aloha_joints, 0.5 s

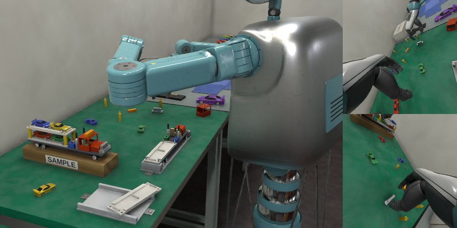R joints 76 23 -70 82 68 -60 0, 580 -28 83, -1 1 -100, 59 81 0, 27, tips 15 17 125, 15 76 125, 6 44 74. L joints 80 72 -68 125 73 -62 25, 469 254 169, 0 0 -100, -87 50 0, 63, tips 15 -8 125, 24 -86 125, 6 -86 125. Torso joints 263. Base. Camera -450 1117 589, 60 -71 -36, -76 -65 1
[1.403, 1.262, -1.186, 2.188, 1.275, -1.087, 0.433, 0.65, 0.015, -0.008, 0.125, 0.024, -0.086, 0.125, 0.006, -0.086, 0.125, 1.331, 0.395, -1.226, 1.427, 1.180, -1.040, 0.007, 0.29, 0.015, 0.017, 0.125, 0.015, 0.076, 0.125, 0.006, 0.044, 0.074, 0.263, 0.000, 0.000, 0.000]

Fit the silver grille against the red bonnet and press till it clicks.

[1.404, 1.260, -1.186, 2.189, 1.273, -1.088, 0.436, 0.66, 0.016, -0.008, 0.125, 0.024, -0.086, 0.125, 0.006, -0.086, 0.125, 1.295, 0.357, -1.246, 1.356, 1.014, -0.997, 0.204, 0.29, 0.016, 0.017, 0.124, 0.015, 0.076, 0.125, 0.007, 0.044, 0.074, 0.263, 0.000, 0.000, 0.000]
